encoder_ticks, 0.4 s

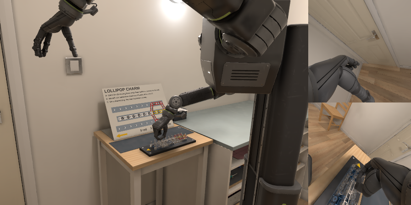R joints -41 39 6 117 56 -43 -37, 279 -295 44, 0 -1 -100, 79 61 0, 0, tips 14 35 91, 16 43 93, 6 38 53, -9 36 47, -18 35 43. L joints 123 28 -112 98 83 -67 72, 569 70 461, 0 0 -100, -100 0 0, 81, tips 13 10 103, 18 -89 104, 3 -89 105, -11 -90 102, -24 -88 86. Torso joints 860. Base. Camera 238 682 466, 7 -97 -23, -100 -8 1
1583,2492,2120,3379,2689,1563,1623,0,14,35,91,16,43,93,6,38,53,-9,36,47,-18,35,43,3453,2364,772,3166,2992,1285,2873,81,13,10,103,18,-89,104,3,-89,105,-11,-90,102,-24,-88,86,860,0,0,2048

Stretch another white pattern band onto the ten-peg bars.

1590,2502,2112,3379,2700,1560,1612,0,16,42,88,18,36,88,6,38,53,-9,36,47,-18,35,42,3453,2364,772,3166,2992,1285,2873,81,13,10,103,18,-89,104,3,-89,105,-11,-90,102,-24,-88,86,860,0,0,2048
